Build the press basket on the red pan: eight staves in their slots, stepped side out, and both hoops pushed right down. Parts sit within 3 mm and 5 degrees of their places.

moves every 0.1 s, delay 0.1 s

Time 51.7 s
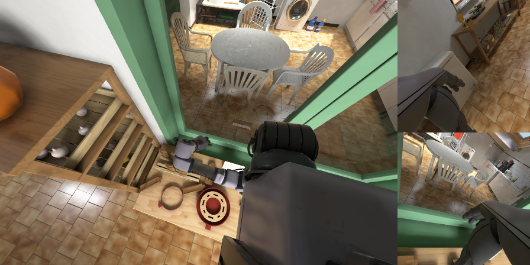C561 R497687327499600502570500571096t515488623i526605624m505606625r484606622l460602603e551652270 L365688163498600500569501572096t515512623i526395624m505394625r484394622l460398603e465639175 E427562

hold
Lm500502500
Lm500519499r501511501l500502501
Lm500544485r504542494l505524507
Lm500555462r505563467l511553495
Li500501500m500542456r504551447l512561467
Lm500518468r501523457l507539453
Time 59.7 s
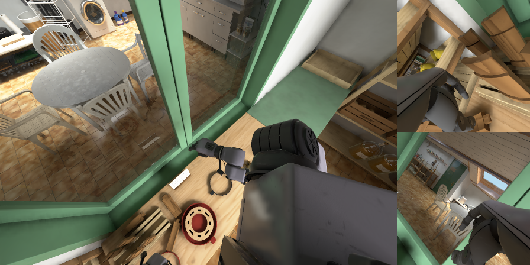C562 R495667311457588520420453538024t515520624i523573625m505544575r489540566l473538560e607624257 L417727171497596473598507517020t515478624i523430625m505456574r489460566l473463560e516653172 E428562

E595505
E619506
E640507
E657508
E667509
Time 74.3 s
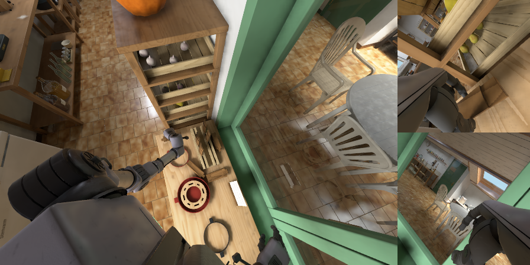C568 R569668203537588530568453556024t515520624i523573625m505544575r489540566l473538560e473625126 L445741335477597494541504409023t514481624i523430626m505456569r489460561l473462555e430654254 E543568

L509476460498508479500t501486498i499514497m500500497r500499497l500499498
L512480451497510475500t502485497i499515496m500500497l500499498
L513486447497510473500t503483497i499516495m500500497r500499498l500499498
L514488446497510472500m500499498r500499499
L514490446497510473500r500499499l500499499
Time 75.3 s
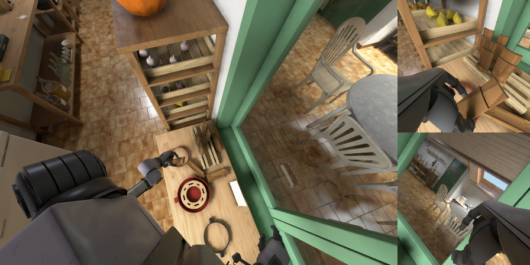C568 R569668203537588530568453556024t515520624i523573625m505544575r489540566l473538560e473625126 L461723284556580479497477403023t513481624i522431625m505455563r488457556l472460551e397635211 E543568

L508498471498505484500
L508499472498505485500
L507500473498505486500
L506501475498505487500
L506501476498506488500
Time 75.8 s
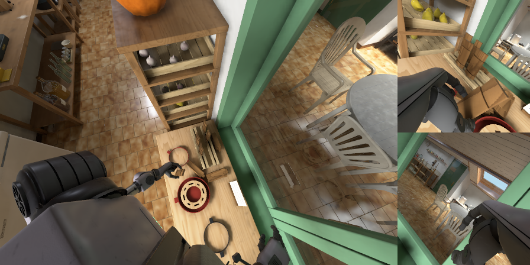C568 R569668203537588530568453556024t515520624i523573625m505544575r489540566l473538560e473625126 L467721267575560472481478404023t513481624i522431625m505455563r488457556l472460551e390630211 E543568

L507501476498506488500
L507502475498505486500
L509505468498506483500
L510507467498507481500
L508506476498505486500
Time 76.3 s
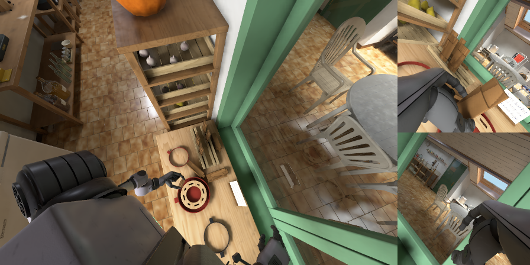C568 R569668203537588530568453556024t515520624i523573625m505544575r489540566l473538560e473625126 L471721251584539462467482407023t513481624i522431625m505455563r488457556l472460551e387633219 E543568

L504505487499503492500
Lt504484497i499514496
L500502499t503489498i499510498
L499501500500501500500t503492499i499507499
Lr500501501
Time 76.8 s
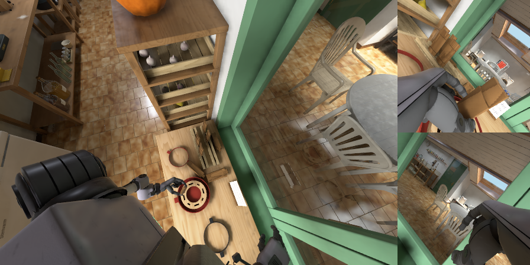C568 R569668203537588530568453556024t515520624i523573625m505544575r489540566l473538560e473625126 L474722244587526458460487409023t514481624i522431625m505455563r488457556l472460551e392637220 E543568

Lm500500501
L500501500l500500501
L500503500500499501500
L500504501500498502500
L500505501500498503500
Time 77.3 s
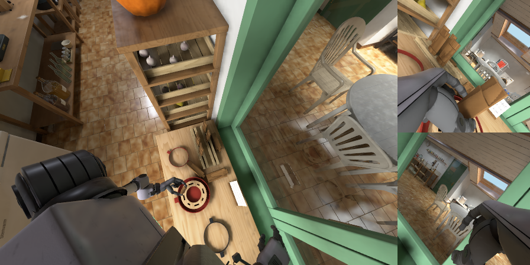C568 R569668203537588530568453556024t515520624i523573625m505544575r489540566l473538560e473625126 L474723244587526458460487409024t515481624i523430626m505455564r488458556l472460552e393637221 E543568

L500505500500499503500
L500505500500499502500
L500505500500499502500
L500504500500499501500
L500504500
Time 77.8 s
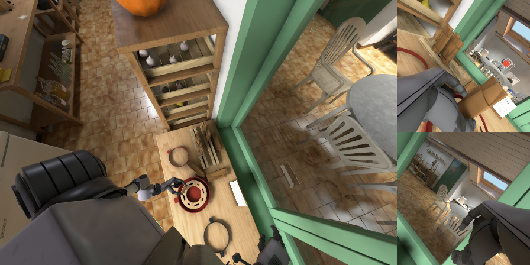C568 R569668203537588530568453556024t515520624i523573625m505544575r489540566l473538560e473625126 L474726244586530460463485408024t515481624i523430626m505455564r488458556l472460552e394638220 E543568

L500503500
L501502501t500492499r500500501
L500502500
L500502500
L500503500t501494499i500507498
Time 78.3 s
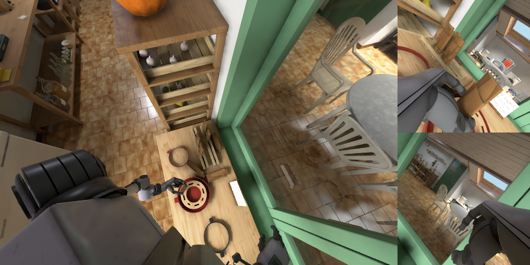C568 R569668203537588530568453556024t515520624i523573625m505544575r489540566l473538560e473625126 L474727244587530460463485408017t515477624i522435625m505455564r488458557l472460552e395639221 E543568

L500503500t501494499i500506498r500500499
L500502500t501493499i500507498l500500499
Lt501493499i500506499m500500499
L500501500t500495499
Lt500495499i500505499
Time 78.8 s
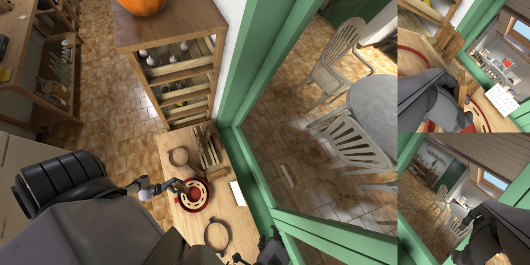C568 R569668203537588530568453556024t515520624i523573625m505544575r489540566l473538560e473625126 L474729244587530460463485408006t516469623i521443623m505455564r488458556l472460551e395639221 E543568

Lt500494499i500505499
Li499506499r500499499
L500499500t500493499
L500497500
L500493500
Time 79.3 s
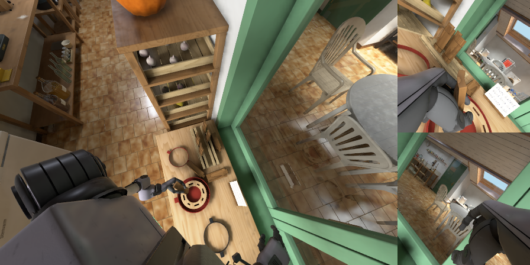C568 R569668203537588530568453556024t515520624i523573625m505544575r489540566l473538560e473625126 L474729244587530460463485408006t515470623i521443624m505455563r488457556l472460551e396639221 E543568

L499490500
L499488500
L500488500
L500491500
L500495500
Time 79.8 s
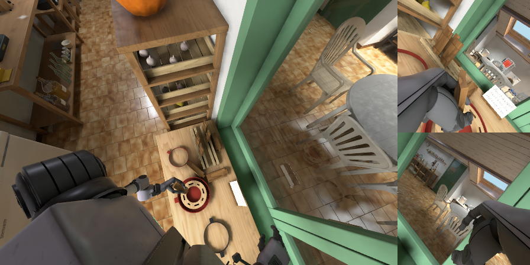C568 R569668203537588530568453556024t515520624i523573625m505544575r489540566l473538560e473625126 L474724244587530460463485408006t514470623i521443624m505455563r488457555l472460551e392636219 E543568

L500498500
Lt502492498i499507497
Lt502490497i499509496
Lt502488497i499510496
Lt502488497
L501498502501502500500
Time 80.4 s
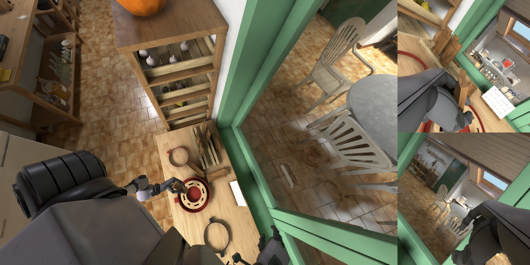C568 R569668203537588530568453556024t515520624i523573625m505544575r489540566l473538560e473625126 L474722244587530460463485408004t515469623i521445623m505455562r488457555l472460551e391635218 E543568

L502495505503505499500
L504491513506512498500
L507488521509519498500
L509489528512523498500
L511491532514526497500
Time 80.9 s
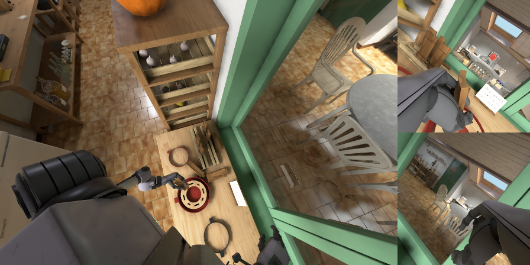C568 R569668203537588530568453556024t515520624i523573625m505544575r489540566l473538560e473625126 L476718250577533446444496418004t515469623i521445623m505455562r488457555l472460551e390637224 E543568

L511496531513525497500
L510501527511523497500
L507504517508516498500
L504503510505509499500t501491498i499507498
L501502503502504500500t501493498i499506498
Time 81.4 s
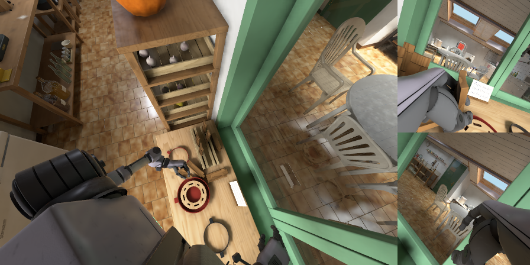C568 R569668203537588530568453556024t515520624i523573625m505544575r489540566l473538560e473625126 L480718263554543428417513446004t515469623i521445623m505455562r488457555l472460551e396645242 E543568

Li499505499
hold
Lt501493499
B500500499
B499497491
B496492475
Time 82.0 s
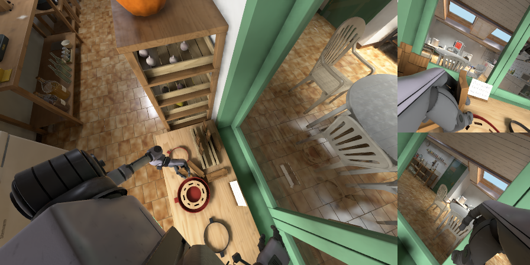C568 R569668203537588530569453555024t515520624i523573625m505544575r489540566l473538560e473625126 L480718263552544427415514448006t515470623i521444624m505455562r488457555l472460551e397645244 E543568

B494486458
B492482445
B491481441
Lt502491498i500508497 B492482446
Lt502489497i499510496 B493486456
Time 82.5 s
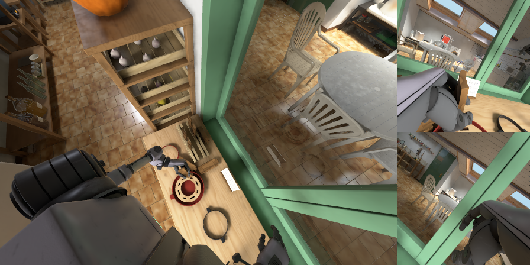C568 R570669204538588529570453553024t515520624i523573625m505544575r489540566l473538560e472626131 L482720268550544425414514451006t515470624i521444624m505455562r488457555l472460551e398647250 E543568

Lt502488496i499511495 B496492474
Lt501492498i500506498
Lt501494499
Lt500492498i499506498
Lt500490498i499508497
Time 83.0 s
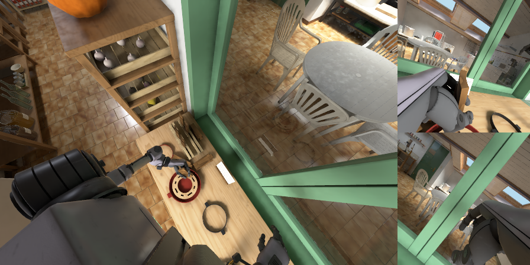C568 R574668209537588530569453555024t515520624i523573625m505544575r489540566l473538560e477625131 L485719269552544427415514448005t516469623i521445624m505455562r488457555l472460551e402645250 E543568

Lt501488497i499510496
hold
hold
L500500500501502501500i499509497
L500500499503505503500
L500500499506510505500
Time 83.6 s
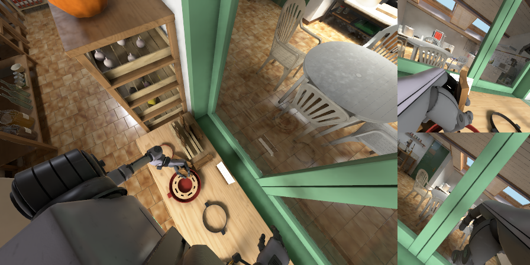C568 R574668208537588530569453555024t515520624i523573625m505544575r489540566l473538560e477625131 L485719269551545426415513450004t515469623i521445623m505455562r488457555l472460551e402646250 E543568

L500501498509515508500
L501502498511518510500
L502503497512520511500
L502504498512520511500
L501504498511518510500
